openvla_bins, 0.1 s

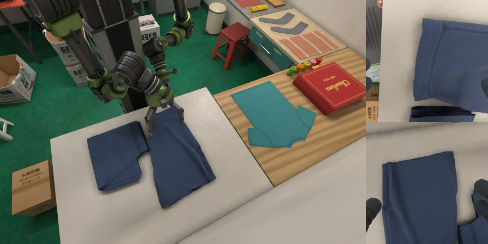R -57 18 625, 16 89 43, -93 29 -24, 100, tips 0 -59 146, 12 58 147, -12 58 146. L -96 -147 913, 3 66 75, 51 64 -58, 119, tips 0 69 145, 12 -67 147, -12 -67 147. Base. Camera 865, 5 -50 -87

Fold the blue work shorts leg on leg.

128 128 128 128 128 128 203 128 128 128 128 128 128 128 128 128 128 128 128 128 128 128 241 128 128 128 128 128 128 128 128 128 132 142 118
